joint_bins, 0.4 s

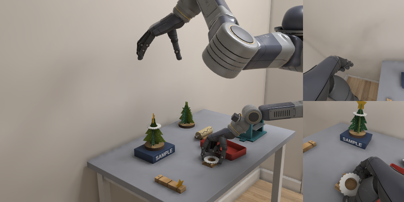R joints 5 -8 -36 92 -3 -39 42, 390 58 18, 0 50 -87, 100 0 0, 37, tips 15 11 125, 15 81 126, 6 43 72, -10 40 64, -21 39 58. L joints 71 101 -55 111 75 -98 69, 461 309 472, 14 -8 -99, -86 -51 -8, 96, tips 15 12 123, 21 -106 124, 4 -106 125, -13 -107 122, -28 -104 102. Torso joints 720. Base. Camera -92 1168 652, 54 -78 -31, -83 -56 -4

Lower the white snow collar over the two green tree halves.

128 128 128 129 128 126 128 57 129 130 127 127 127 128 128 128 125 128 128 126 128 128 126 128 128 128 128 128 128 128 255 128 128 128 128 128 128 128 128 128 128 128 128 128 128 128 128 128 128 128
